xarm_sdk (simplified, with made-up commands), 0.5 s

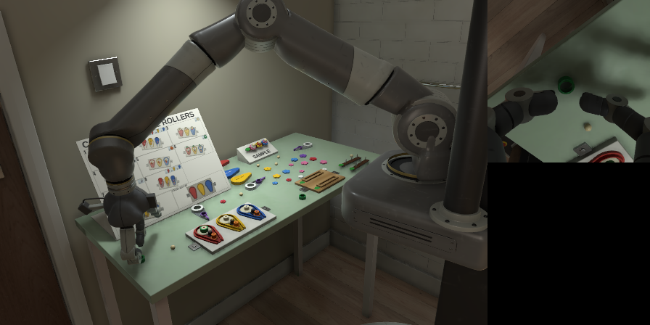R 547 413 33, 7 -8 -99, 70 -71 10, 22, tips 0 -24 158, 30 121 160, 0 21 160, -30 125 157. Base. Camera -177 801 569, 63 -67 -39, -75 -66 -7
arm.set_servo_cartesian([546.6, 413.3, 32.6, 174.0, 0.4, 44.7])
arm.set_gripper_position(123)
arm.move_thumb(0.0, -23.9, 157.7)
arm.move_index(30.3, 121.3, 160.0)
arm.move_middle(0.0, 21.4, 160.1)
arm.move_ring(-30.3, 124.7, 156.9)
base.move(0.0, 0.0, 0.0)

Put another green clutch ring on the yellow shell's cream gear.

arm.set_servo_cartesian([547.6, 414.5, 28.5, 174.0, -0.2, 45.0])
arm.move_thumb(0.0, -24.2, 157.7)
arm.move_index(30.3, 125.9, 156.4)
arm.move_middle(0.0, 21.6, 160.0)
arm.move_ring(-30.3, 124.6, 157.0)
base.move(0.1, 0.0, 0.0)
